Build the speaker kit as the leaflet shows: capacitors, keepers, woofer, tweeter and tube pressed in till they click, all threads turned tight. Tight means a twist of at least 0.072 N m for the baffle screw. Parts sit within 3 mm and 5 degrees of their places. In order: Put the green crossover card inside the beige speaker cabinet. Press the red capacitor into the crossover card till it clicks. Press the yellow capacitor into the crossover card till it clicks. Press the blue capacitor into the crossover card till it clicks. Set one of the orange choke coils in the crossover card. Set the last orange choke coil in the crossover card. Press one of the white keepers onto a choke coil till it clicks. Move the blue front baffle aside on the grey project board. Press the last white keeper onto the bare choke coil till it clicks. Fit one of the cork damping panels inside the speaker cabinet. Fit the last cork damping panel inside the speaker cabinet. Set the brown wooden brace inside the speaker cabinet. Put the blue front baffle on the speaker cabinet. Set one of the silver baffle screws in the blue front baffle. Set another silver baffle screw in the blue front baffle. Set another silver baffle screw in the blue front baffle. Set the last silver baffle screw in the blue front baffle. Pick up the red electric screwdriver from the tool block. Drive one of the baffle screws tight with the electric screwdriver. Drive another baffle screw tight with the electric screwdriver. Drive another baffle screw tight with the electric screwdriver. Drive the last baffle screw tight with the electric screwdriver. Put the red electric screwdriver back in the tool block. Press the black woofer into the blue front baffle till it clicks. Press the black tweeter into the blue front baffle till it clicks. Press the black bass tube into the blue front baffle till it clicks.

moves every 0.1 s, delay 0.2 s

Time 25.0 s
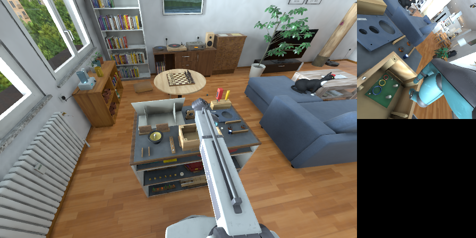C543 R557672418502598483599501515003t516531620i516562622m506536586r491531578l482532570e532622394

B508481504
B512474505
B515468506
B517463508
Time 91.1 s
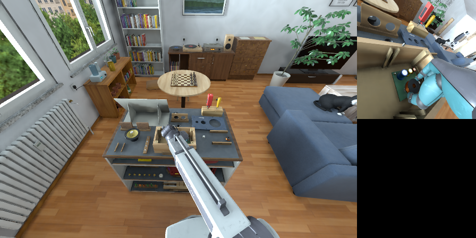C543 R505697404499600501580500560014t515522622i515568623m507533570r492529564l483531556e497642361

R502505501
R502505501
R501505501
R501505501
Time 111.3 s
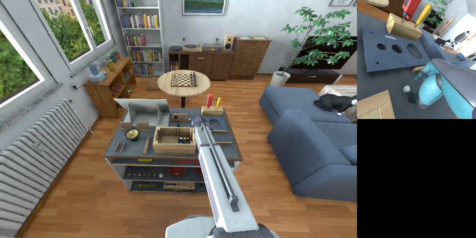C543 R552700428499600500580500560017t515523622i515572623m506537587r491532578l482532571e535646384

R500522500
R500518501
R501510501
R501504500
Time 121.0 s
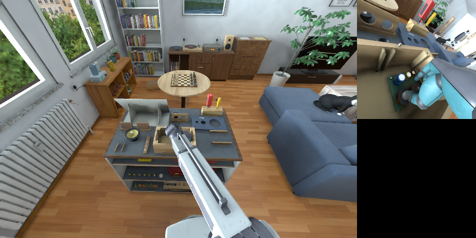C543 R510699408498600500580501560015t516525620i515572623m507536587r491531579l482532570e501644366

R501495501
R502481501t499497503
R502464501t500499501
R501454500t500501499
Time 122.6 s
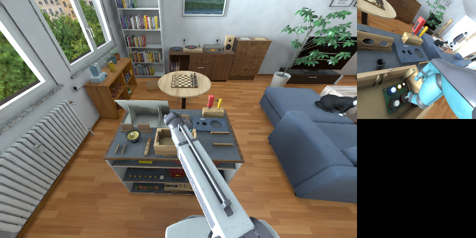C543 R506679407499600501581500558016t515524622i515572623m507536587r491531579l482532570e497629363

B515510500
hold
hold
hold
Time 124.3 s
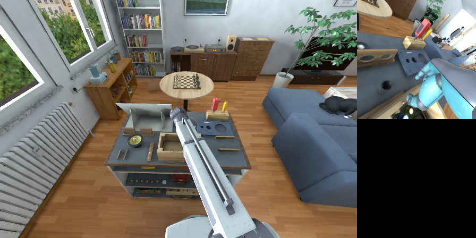C543 R520677416498600500587502549026t515517622i515578623m507536587r491531579l482532570e506625375

R541515536500512501500
R543516533501512500500
R545516530501513500500
R548517524500514501500
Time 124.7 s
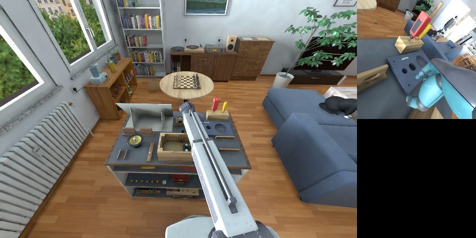C543 R536683433497600499594503534028t515515622i515579623m507536587r491531579l482532570e518630395

R550518518500514501500
R549518511501514500500
R547517505501514500500
R539515501500512500500
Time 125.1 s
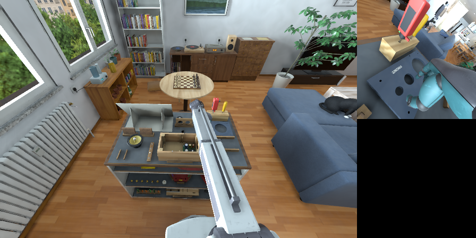C543 R556690444495600500599505515028t515515622i515579623m507536587r491531579l482532570e534637410

R528511499500508500500
R515505499500504500500
R505501500
hold
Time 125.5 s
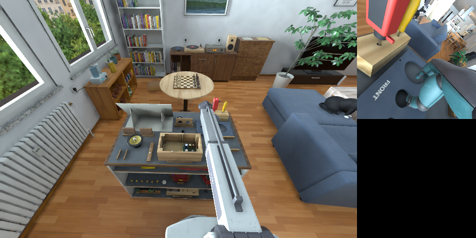C543 R573697445495600501600505497028t515515622i515579623m507536587r491531579l482532570e547642416

hold
hold
hold
R500500500
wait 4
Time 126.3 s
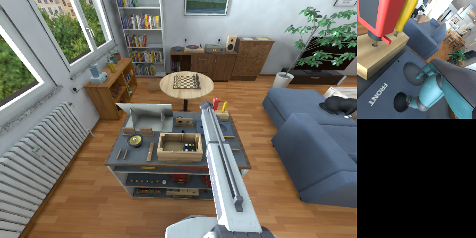C543 R574697445495600501600505496028t515515622i515579623m507536587r491531579l482532570e548642416

hold
R500510501499500500500
R500520501498501501500
R500523501
R500519500
R500511500
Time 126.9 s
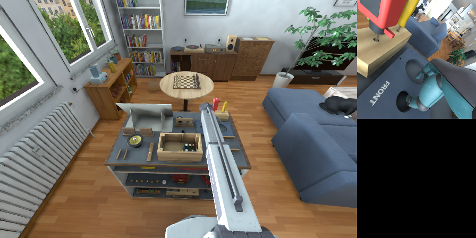C543 R574702445494600500600506495028t515515622i515579623m507536587r491531579l482532570e548646417

hold
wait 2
Rt500504500i500496500
Rt500505500i500495500
Ri500495500
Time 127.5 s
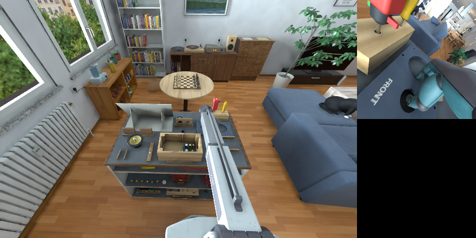C543 R574706445494600500600506495028t515515622i515579623m507536587r491531579l482532570e548651417

Ri500495500
Ri500495500
Rt500502500i500495500
Rt500504500i500495500
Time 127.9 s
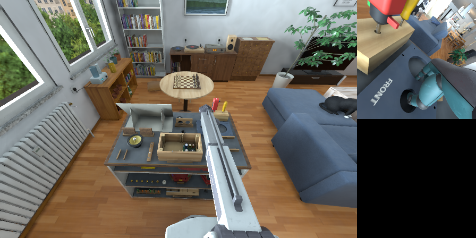C543 R574706445494600500600506495020t515520622i515574623m507536587r491531579l482532570e548651417

Rt500504500i500501500
Rt500504500i500501500
Rt500504500
Rt500504500
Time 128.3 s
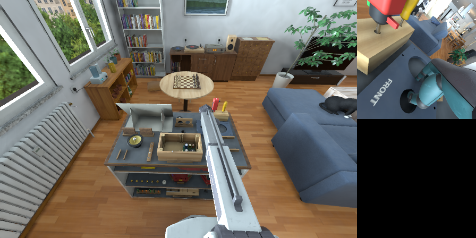C543 R574706445494600500600506495016t515523622i515571623m507536587r491531579l482532570e548651417

Rt500504500
Rt500504500
Rt500500499i500497500
R501500500t501509497i502486498m500499498r500499498l501500499
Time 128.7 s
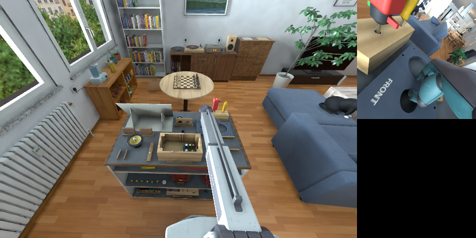C543 R573706445494600500600506495011t515528622i515572623m507536587r491531579l482532570e548651417

Rt502519493i503476495m500498496r500499496l501499496
Rt503526490i504471492m500498496l502499496
Rt503526489m500498496r500499496l502499496
Rt503527489m500498496r500499496l501500496
Rm500498496r500499496l501499496
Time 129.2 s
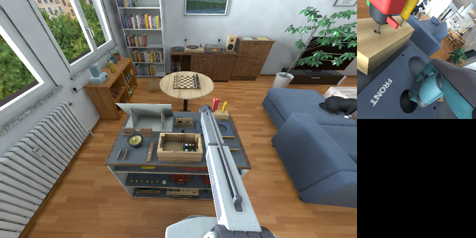C543 R574707445494600500600506495008t515529621i515569623m507535583r491531575l483531566e548651417

Rm500499496r500499496l501499496
Rt503526489m500499496r500499496l501500496
Rm500499496r500499496
R500493500m500499496r500499496l500500498
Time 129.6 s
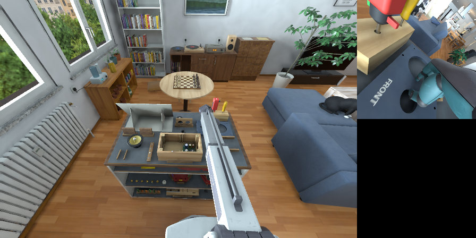C543 R574706445494600500600506495007t515529621i515569623m507533578r491529571l484530561e548651417

R500482500m500499496r500500496l500500498
R501468500
R501457500m500500497r500500496
R503455492500497499500
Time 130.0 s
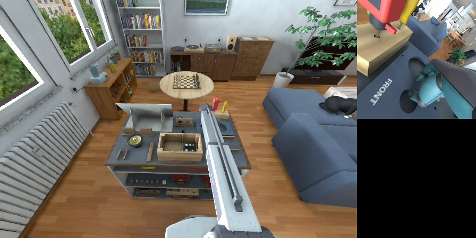C543 R573702445494600500600506495006t515529621i515569623m507532574r492528567l484531557e548648417

R505461478500493499500
R508469464501489499500m500501498r500501497
R510478456501486498500
R511483452500484498500
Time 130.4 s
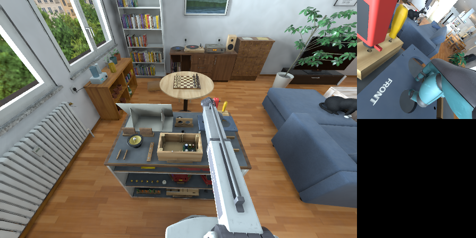C543 R575684438495600500600505503006t515529621i515569623m507532571r492528565l484531556e549633411

R511485450500484498500
R509492454500485498500
R508503461500488498500
R506516473500492499500
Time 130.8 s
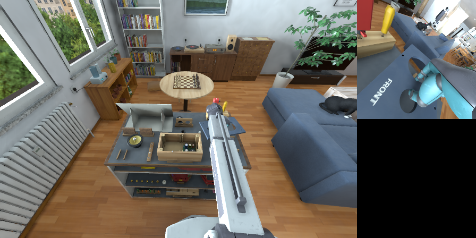C543 R579678418498600500597502526007t515529621i515569623m507533570r492529564l483531556e552626385

R503525488
R501530498499499500500
R500531501
R500528501
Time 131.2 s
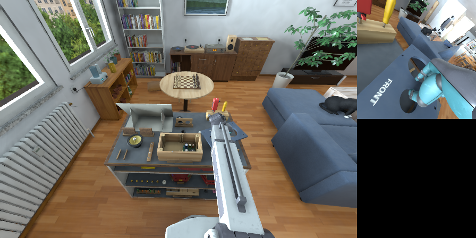C543 R581686408499600500594500535007t515529621i515569623m507533570r492529564l483531556e554632370

R500524500
R500516500
R500507500
hold
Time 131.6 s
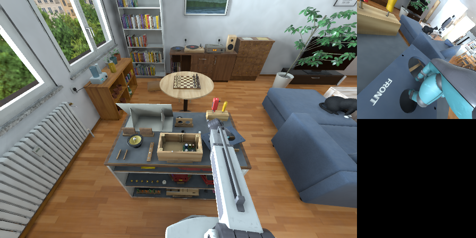C543 R581698408499600500593501536007t515529621i515569623m507533570r492529564l483531556e554642370

hold
R501499501
hold
hold
hold
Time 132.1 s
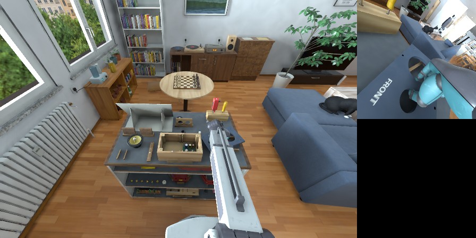C543 R581699409499600500594501535007t515529621i515569623m507533570r492529564l483531556e554644371

R500500500501500500500
R500502500
R500504500501500500500
R500505500
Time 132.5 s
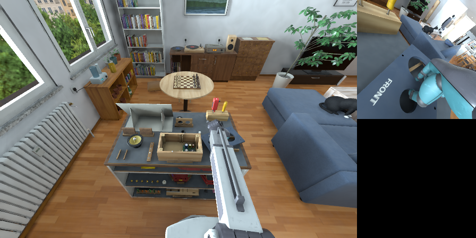C543 R581699409499600501594500535007t515529621i515569623m507533570r492529564l483531556e554644370

R500505499501500499500
R500505500
R500505500500500500500
R500504501
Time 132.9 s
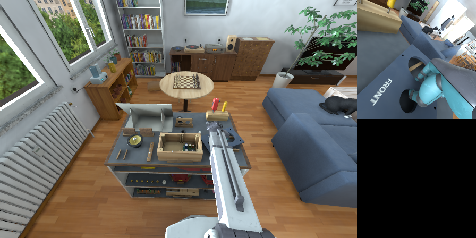C543 R581702408500600502594499535007t515529621i515569623m507533570r492529564l483531556e554646370

R500499500500500500500t502525490i505472492
hold
hold
hold
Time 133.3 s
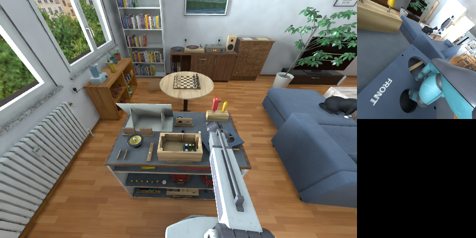C543 R581702408500600502594499535007t515529621i517569623m507533570r492529564l483531556e554647370

hold
hold
R500499501t503520493i500476494
Rt501508498i499491499r500500499
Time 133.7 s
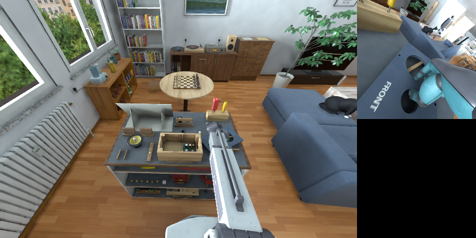C543 R581702408500600502594499535007t515529621i519569623m507533570r492529564l483531556e554647370

Rt501500500i501500500r500499500l501500500
R501498500t501500500i501501500r499500500l500500499
Rt500500499i501501500r500500499l499500500
R501498501t500500499i501501500l500500501
Rt500498499i501503500l500500501
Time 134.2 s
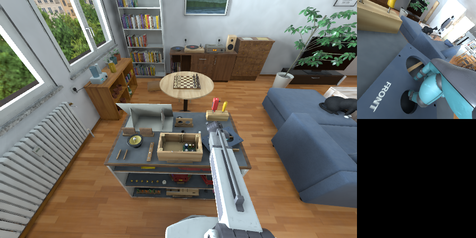C543 R581702408500600502594499535010t515527622i518570623m507533570r492528565l484531556e554647370

Rt500493500i500506500m500500504r500500503l500500502
Rt501489500i498509499m500502509l500500506
Rt501492501i497506500r499502509l500501510
Ri497502500m499503509l500500506
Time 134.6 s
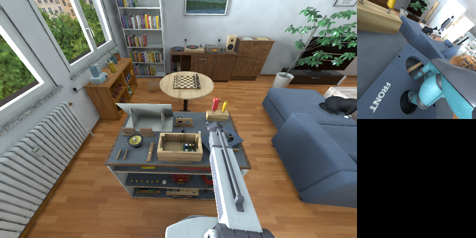C543 R581701409500600502594499535017t515522621i519575624m507533572r492528566l483531557e554646370

R500496500t500500501i498497500m499502509r499502509l499502510
R499482501t500504500i499496500
R494473505498498499500t499505500i499494500r500501503
R481479515493494497500
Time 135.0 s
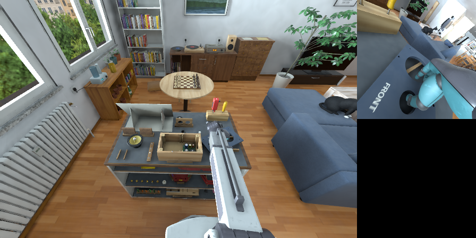C543 R581700409500600502594499535025t515517622i516577623m506536584r491531577l482531568e554646370

R468491525489491494500t500503500
R462501530488489493500t500503500
R460507530487488493500
R460509530487488493500
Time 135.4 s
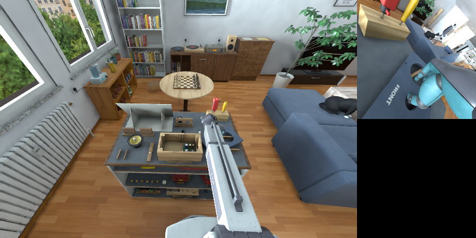C543 R571692416507599491589498545018t515521622i515573623m506536586r491531579l481532571e546639377

R461509530488489492500
R462509529488489493500
R465508526489490494500
R472507520491492495500
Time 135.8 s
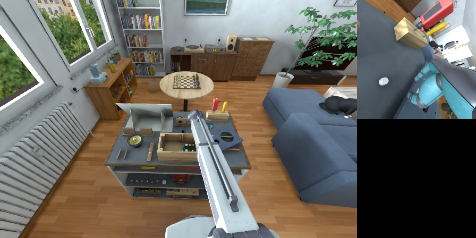C543 R554696428521594475580498560016t515523622i515572623m506536586r491531579l481532571e529643394

R482505514494494497500
R491502507
hold
R501500500
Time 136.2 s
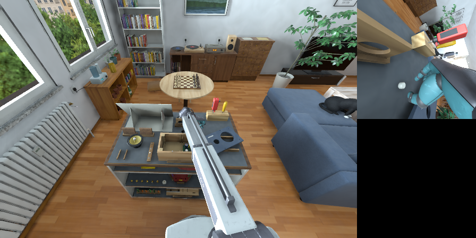C543 R544698435531589467573500568016t515523622i515572623m506536586r491531579l481532571e516648405

hold
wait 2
R502500500
hold
hold
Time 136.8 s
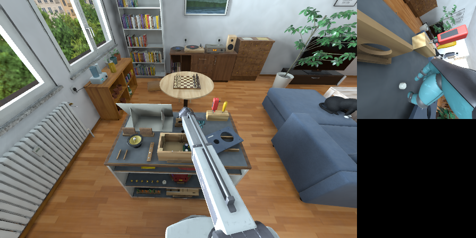C543 R544698435530589467573501568016t515523622i515572623m506536586r491531579l481532571e515648406

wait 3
R501510500500500499500
R500520499
R500522499
R500518500
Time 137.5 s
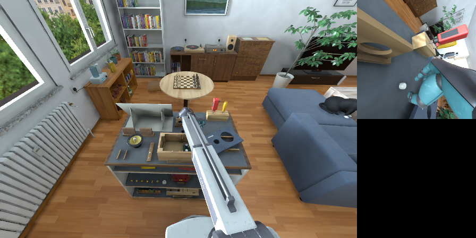C543 R544700435531589467573500568016t515523622i515572623m506536586r491531578l481532571e515649406

R501511500
hold
hold
hold
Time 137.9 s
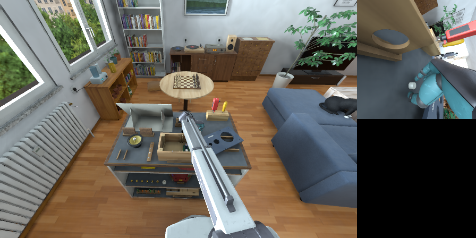C543 R544708435531589467573500568016t515523622i515572623m506536586r491531578l481532571e515656405

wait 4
R500501501t500504500i500492500
R500503501t500505500i501490499
Rt500505500
Rt500505500i501496500
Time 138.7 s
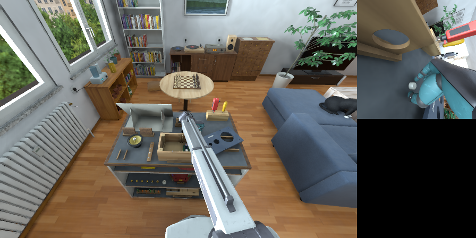C543 R544708435531589467573500568012t515525622i515568623m506536586r491531578l481532571e515656406

Rt500505500i500499500
Rt500505500i500499500
Rt500506499i500496499
Rt500501500i500499500
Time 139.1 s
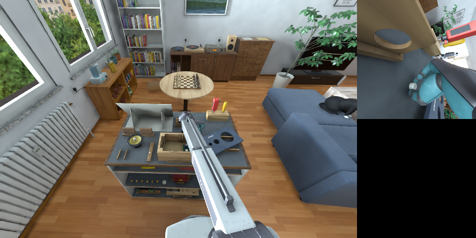C543 R543708435531589467573500568004t515530622i516563622m506536586r491531578l481532571e515657406

Rt501506498i501495499r500500499l501500499
Rt502511496i502490498m500499496r500499496l501499497
Rt502515494i502486496m501498496l502499496
Rt501511496i501488497m501498496r500499496l502499496
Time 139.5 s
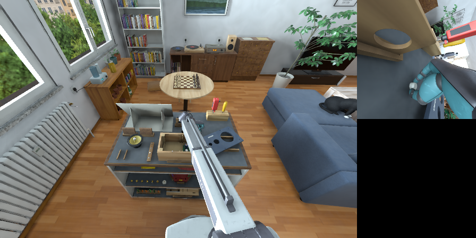C543 R544708435531589467573500568002t515532622i516562622m506536586r491531578l482532570e515657406

Rt501506498i501493498m500498496r500499496l502500496
Rt501505499i501495499m500498496r500499496l501499496
Rm500499496r500499496l501499496
Rt501506498m500499496r500499496l500500497
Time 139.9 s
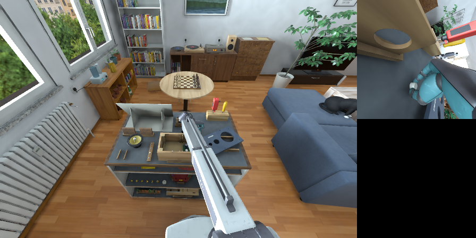C543 R544708435531589467573500568000t515532622i516562622m507534581r492530574l483531564e515657406

Rm500500497r500499496
hold
hold
hold
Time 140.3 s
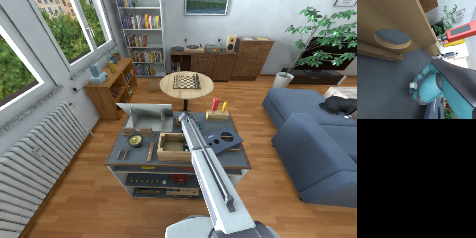C543 R544708435531589467573500568000t515533622i516562622m507533576r492529569l483531560e515657406

Rm500500499r500501498
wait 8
R500484500
R500467498
R498456492
R495453485i501492498r500500498
